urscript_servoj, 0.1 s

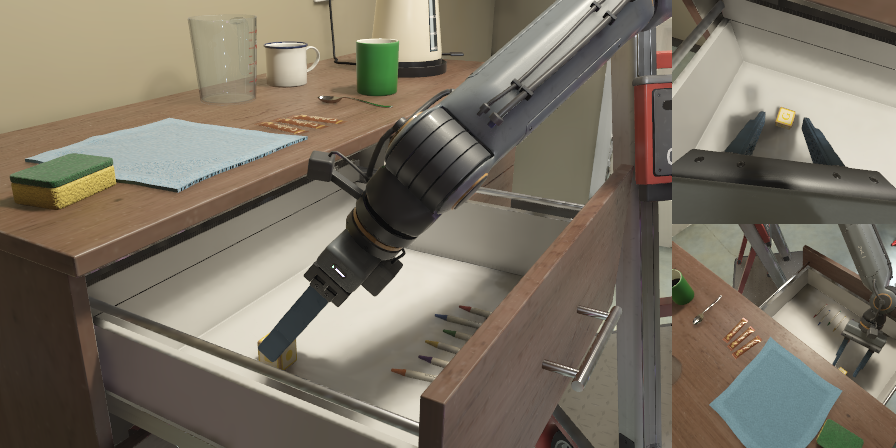R joints 67 60 58 -43 49 83, 312 -849 52, -35 -49 -80, -82 58 1, 68. Torso joints 391. Camera 970 -927 447, -91 19 -37, 21 98 -1
servoj([1.1769, 1.0464, 1.0169, -0.7496, 0.8530, 1.4498])
rq_move(119)
set_torso([0.391])

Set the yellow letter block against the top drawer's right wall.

servoj([1.1883, 1.0719, 1.0125, -0.7599, 0.8240, 1.4486])
